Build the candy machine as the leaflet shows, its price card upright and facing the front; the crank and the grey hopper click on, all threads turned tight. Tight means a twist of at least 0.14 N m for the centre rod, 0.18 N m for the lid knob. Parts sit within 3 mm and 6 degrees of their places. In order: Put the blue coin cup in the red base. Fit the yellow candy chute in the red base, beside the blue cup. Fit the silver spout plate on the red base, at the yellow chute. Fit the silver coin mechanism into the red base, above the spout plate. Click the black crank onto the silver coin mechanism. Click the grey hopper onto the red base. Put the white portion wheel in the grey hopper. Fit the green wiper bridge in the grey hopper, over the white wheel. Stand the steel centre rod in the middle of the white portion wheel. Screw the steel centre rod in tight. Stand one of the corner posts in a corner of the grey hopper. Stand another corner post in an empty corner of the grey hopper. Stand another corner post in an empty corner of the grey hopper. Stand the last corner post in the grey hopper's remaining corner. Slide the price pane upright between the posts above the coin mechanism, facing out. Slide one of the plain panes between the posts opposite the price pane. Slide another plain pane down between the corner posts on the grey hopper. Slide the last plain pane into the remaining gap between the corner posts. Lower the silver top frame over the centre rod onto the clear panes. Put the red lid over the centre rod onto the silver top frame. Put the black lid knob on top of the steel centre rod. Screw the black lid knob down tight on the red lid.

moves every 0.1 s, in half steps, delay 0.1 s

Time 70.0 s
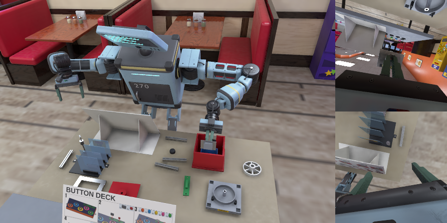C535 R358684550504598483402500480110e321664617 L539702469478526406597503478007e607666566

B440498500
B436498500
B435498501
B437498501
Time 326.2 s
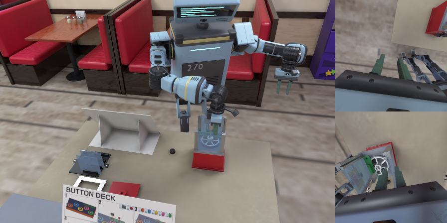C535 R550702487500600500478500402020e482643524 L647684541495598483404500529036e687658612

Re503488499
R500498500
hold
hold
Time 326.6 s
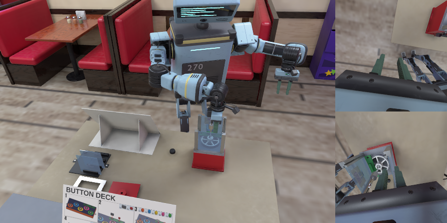C535 R550700487500600500478500402020e482641524 L647684541495599484404500529036e687658612

hold
R487498500
R472494501
R449488500
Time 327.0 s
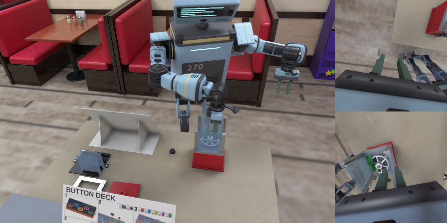C535 R549699487500600500478500402020e481641524 L647684541495598483404500529036e687658612

R430484501
R410480503
R399478504
R394478502e408484523
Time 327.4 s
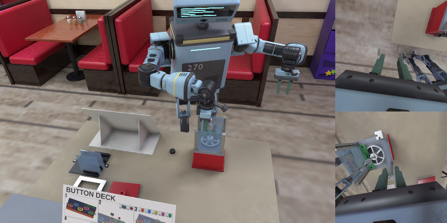C535 R535696487500600500478500402020e467639525 L647684541495598483404500529036e687658612

R393480504e413484527
R393482504e415490532
R393488504502500501503e418496536
R391490503e423498541
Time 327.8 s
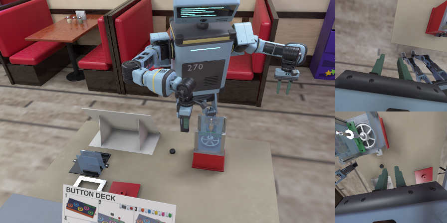C535 R512692488500600500478500402020e448637531 L647684541495598483404500529036e687658612

R391496503e426502544
R392496501e431502548
R391504505e435504548
R391498503
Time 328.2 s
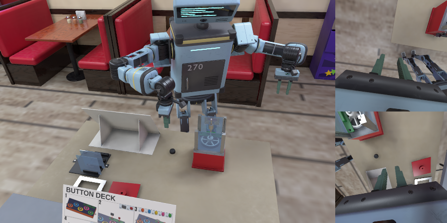C535 R486690489500600500478500402023e428637544 L647684541495598483404500529036e687658612

R393502504
R394498502
R391500503
R391500503
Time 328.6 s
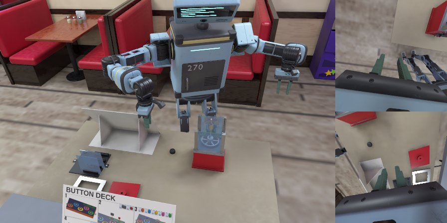C535 R465690490500600500478500402023e419638552 L647684541495598483404500529036e687658612

R391502503e465498547
R393508504
R396514502
R400530502
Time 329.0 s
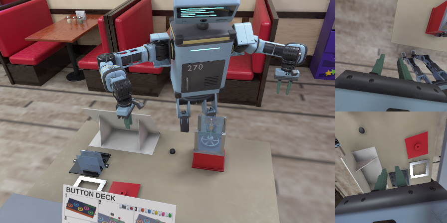C535 R442691490500600500478500402023e412639562 L647684541495598483404500529036e687658612

R408544503
R415558503
R419568502
R422574501
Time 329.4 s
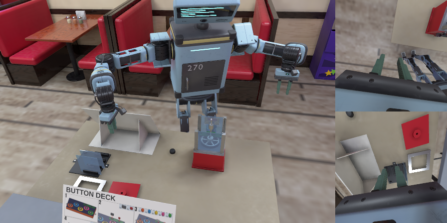C535 R421700491500600501478501402023e408642567 L647684541495598483404500529036e687658612

R422576501
R423576501
R425574502e509516486
R432566502
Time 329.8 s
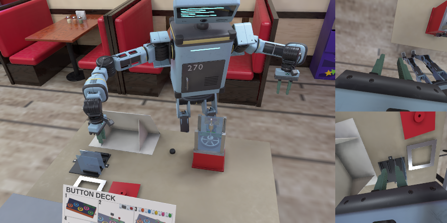C535 R404716491500600501478501402023e409646567 L647684541495598483404500529036e687658612

R443556500
R460544501
R475526500
R487512500
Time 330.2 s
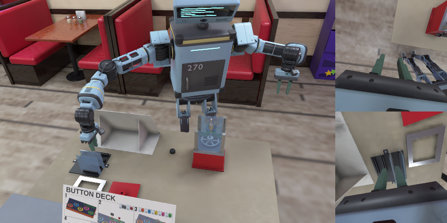C535 R392729492500600501478501402023e412651563 L647684541495598483404500529036e687658612

hold
hold
hold
R499508502500502500500
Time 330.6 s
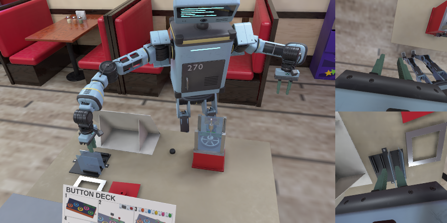C535 R390730492500600500478500402023e412651562 L647684541495598483404500529036e687658612

R501518503
R501532503500502500500
R501540503
R501542503
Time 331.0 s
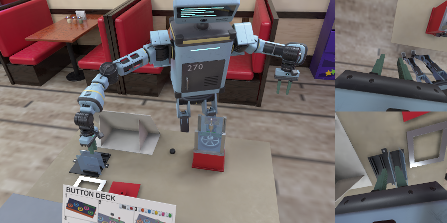C535 R390735492500600500477500403023e413653562 L647684541495598483404500529036e687658612

R502536501
R500526500
R500516500
R500508500
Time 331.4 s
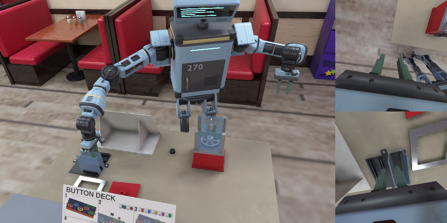C535 R391742492500600500477500403023e415657560 L647684541495598483404500529036e687658612

hold
hold
R500500500500500500477
hold
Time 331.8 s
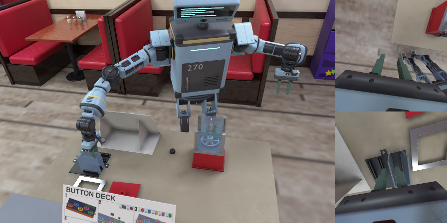C535 R391743493500600500477500403023e415657559 L647684541495598483404500529036e687658612

hold
hold
R500498500
R500492500
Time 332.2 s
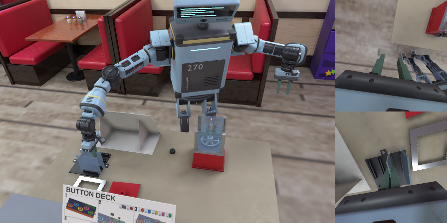C535 R391743493500600500477500403002e415657559 L647684541495598483404500529036e687658612

R500482500
R500470500
R500460500
R500464500
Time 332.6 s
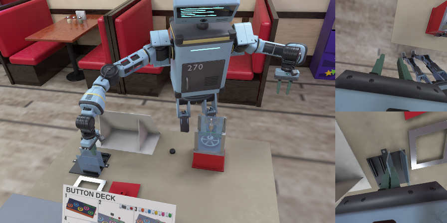C535 R391738492499600500477500403002e414656561 L647684541495598483404500529036e687658612

R500476500
R500490500
hold
hold
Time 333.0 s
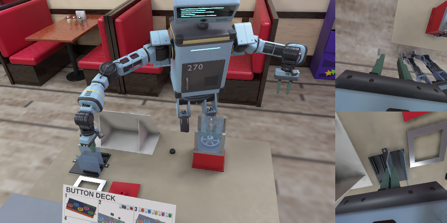C535 R391734493500600500477500403002e412653562 L647684541495598483404500529036e687658612

R511492499500498500500
R524482498500496500500
R541468497500492500500e490476511
R558456497500486500500
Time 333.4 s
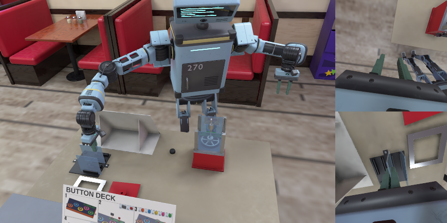C535 R394731492499600500479500402002e411652563 L647684541495598483404500529036e687658612

R575442496500484500500
R585438497500482500500
R588434496500480500500
R589434494500480500500
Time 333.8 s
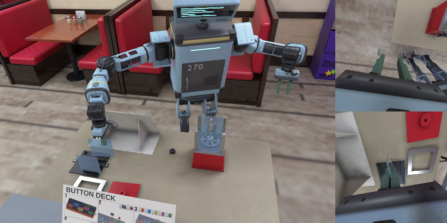C535 R410719491499600500492499400002e409647567 L647684541495598483404500529036e687658612

R590434495500480500500
R592436496500480500500
R593440494499480502500e512480479
R596446492499480502500e518480472
